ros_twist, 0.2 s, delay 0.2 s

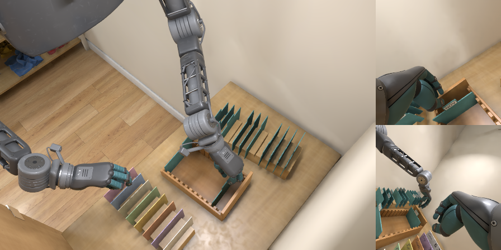R 332 -177 300, 36 35 -86, 61 61 50, 10, tips 15 34 124, 24 59 125, 6 59 126, -10 40 66. L 506 68 170, 5 2 -100, -100 -7 -5, 8, tips 15 -35 124, 24 -58 125, 6 -58 125, -10 -40 66. Base. Camera 693 -222 1063, -40 33 -86, 71 70 -7

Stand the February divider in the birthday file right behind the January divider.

right_twist: {linear: {x: 0.000, y: 0.000, z: 0.000}, angular: {x: 0.00, y: 0.00, z: 0.00}}
right_gripper: {position: 0.009}
right_thumb: {thumb_x: 0.000, thumb_y: 0.000, thumb_z: 0.000}
right_index: {index_x: 0.000, index_y: 0.000, index_z: 0.000}
right_middle: {middle_x: 0.000, middle_y: 0.000, middle_z: 0.000}
right_ring: {ring_x: 0.000, ring_y: 0.000, ring_z: 0.000}
left_twist: {linear: {x: -0.017, y: 0.012, z: -0.005}, angular: {x: -0.03, y: 0.03, z: 0.00}}
left_gripper: {position: 0.009}
left_thumb: {thumb_x: 0.000, thumb_y: 0.000, thumb_z: 0.000}
left_index: {index_x: 0.000, index_y: 0.000, index_z: 0.000}
left_middle: {middle_x: 0.000, middle_y: 0.000, middle_z: 0.000}
left_ring: {ring_x: 0.000, ring_y: 0.000, ring_z: 0.000}
cmd_vel: {linear: {x: 0.000, y: 0.000}, angular: {z: 0.00}}
